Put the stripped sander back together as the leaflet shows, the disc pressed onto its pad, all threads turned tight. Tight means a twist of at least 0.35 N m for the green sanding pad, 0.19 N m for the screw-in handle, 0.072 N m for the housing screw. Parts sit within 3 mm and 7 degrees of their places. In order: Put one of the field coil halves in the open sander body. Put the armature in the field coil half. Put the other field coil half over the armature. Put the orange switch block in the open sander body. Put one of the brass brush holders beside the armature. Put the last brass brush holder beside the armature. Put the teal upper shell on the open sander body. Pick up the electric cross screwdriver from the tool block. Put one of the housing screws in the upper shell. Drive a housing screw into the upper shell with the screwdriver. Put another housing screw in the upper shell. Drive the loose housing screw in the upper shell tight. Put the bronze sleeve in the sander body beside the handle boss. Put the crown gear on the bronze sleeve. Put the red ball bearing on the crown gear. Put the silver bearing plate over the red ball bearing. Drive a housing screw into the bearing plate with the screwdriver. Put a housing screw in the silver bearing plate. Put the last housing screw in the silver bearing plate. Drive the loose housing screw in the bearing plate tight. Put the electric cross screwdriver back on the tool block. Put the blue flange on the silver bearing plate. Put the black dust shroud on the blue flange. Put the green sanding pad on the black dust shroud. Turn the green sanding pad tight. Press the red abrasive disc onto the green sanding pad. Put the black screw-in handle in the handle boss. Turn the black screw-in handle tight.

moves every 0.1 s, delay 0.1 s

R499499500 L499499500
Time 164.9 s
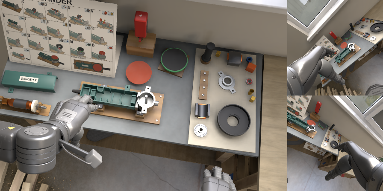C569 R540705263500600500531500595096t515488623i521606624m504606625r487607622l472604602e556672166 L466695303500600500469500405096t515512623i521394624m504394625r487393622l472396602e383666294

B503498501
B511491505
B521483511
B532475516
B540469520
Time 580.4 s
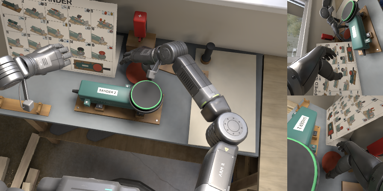C569 R498777380488598487417497555096t515492624i522617618m504610625r487609621l471606601e563728308 L432732365483587547406500465063t515492624i521414626m504414626r488414621l472412609e354688291

hold
hold
R501506499i500500501
R501512499
R501514498i500501500
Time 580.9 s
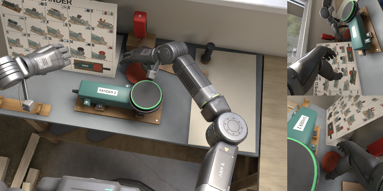C569 R498778380488598487417497555096t515489623i522617618m504610625r487608621l471606601e563728308 L432732365483587547406500465063t515492624i521414626m504414626r488414621l472412609e354688291

R501511498i500502498
R503507498
R505503497
Ri501504498
hold
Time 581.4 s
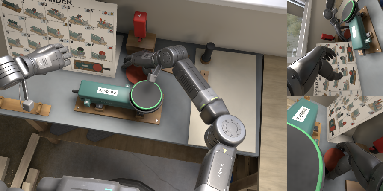C569 R499784380488598487417497555096t515489623i522616619m504610625r487608621l471606601e563731307 L432732365483587547406500465063t515492624i521414626m504414626r488414621l472412609e354688291

hold
Rt499508501i500501499
Rt498510501
Rt499509501
Rt500507500
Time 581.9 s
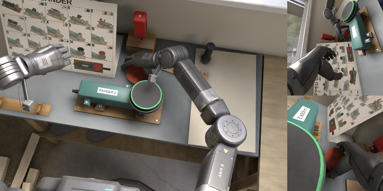C569 R499784380488598487417497555096t515495624i523620617m504610625r487608621l471606601e564731307 L432732365483587547406500465063t515492624i521414626m504414626r488414621l472412609e354688291

Rt500506501i500499501
Rt500506500
Ri500500501m500499500
Rt499501500m500498500
Rt497501500m500497501
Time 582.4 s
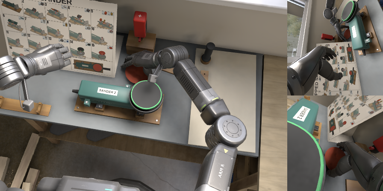C569 R499784380488598487417497555096t514503624i523620618m504611625r487609621l471606601e564731307 L432732365483587547406500465063t515492624i521414626m504414626r488414621l472412609e354688291

Rt496501500m500496501
Rt496502500m500496501
Rt496502500m500495501
Ri499494503m500491501r500496501
Rt499503500m500490501
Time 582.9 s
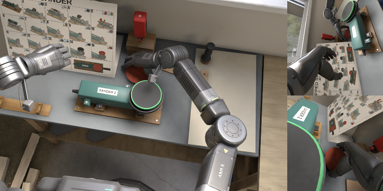C569 R499784380488598487417497555096t510501624i523619618m504609625r487609621l471606601e564731307 L432732365483587547406500465063t515492624i521414626m504414626r488414621l472412609e354688291

Rt502503500i499496502
Rt504505501m500495501r501497500
Rt504505501m500499501
hold
hold
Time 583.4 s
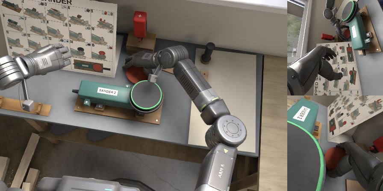C569 R499784380488598487417497555093t512500624i522613621m504604626r488604622l471606601e564731307 L432732365483587547406500465063t515492624i521414626m504414626r488414621l472412609e354688291

hold
hold
hold
R501491499
R501482498
R501469498
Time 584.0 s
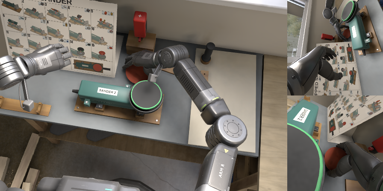C569 R499782380488598487417497555093t513501624i522613621m504605626r488604621l471606601e564731307 L432732365483587547406500465063t515492624i521414626m504414626r488414621l472412609e354688291

R501461497
R502455494e509476501
R502454490e511475500
R504453485e515476497
R505455480e517479494
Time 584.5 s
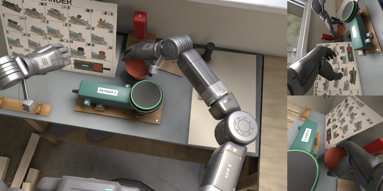C569 R500761377488598487417497555094t513500624i522613621m504605626r488604621l471606601e568721307 L432732365483587547406500465063t515492624i521414626m504414626r488414621l472412609e354688291

R506456474e520480491
R506459468e522482488
R508465462e526484484
R509470458
R509481454
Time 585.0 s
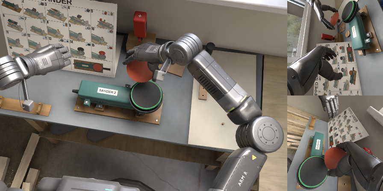C569 R503739359488599488417497555094t514500624i522613621m504605626r488604621l471606601e583709299 L432732365483587547406500465063t515492624i521414626m504414626r488414621l472412609e354688291

R509494455
R507515468
R504530483
R501530494
R500520498
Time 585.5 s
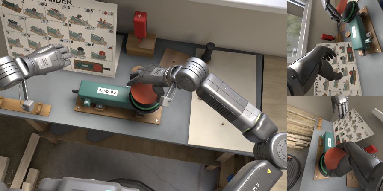C569 R506745345488598487417497555094t514500624i522613621m504605626r488604621l471606601e592712291 L432732365483586547406500465063t515492624i521414626m504414626r488414621l472412609e354688291

R500509500
hold
hold
hold
hold
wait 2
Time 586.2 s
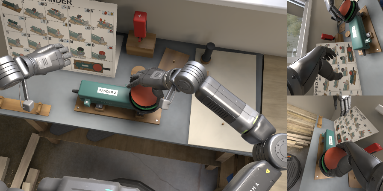C569 R506749345488598487417497555094t514500624i522613621m504605626r488604621l471606601e592715291 L432732365482587547406500465063t515492624i521414626m504414626r488414621l472412609e354688291

R502500498
R503502498
R503504499
R502503499
R501501499
Re500496500
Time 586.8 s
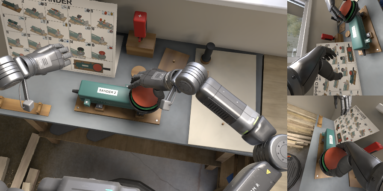C569 R507750345488598487417497555094t514500624i522613621m504605626r488604621l471606601e592716290 L432732365482587547406500465063t515492624i521414626m504414626r488414621l472412609e354688291

hold
hold
Rt498493499i501507496m500509498r500507498
Rt500495500i501505497m500512497r499512496
Rt502500502m500512497r499512496
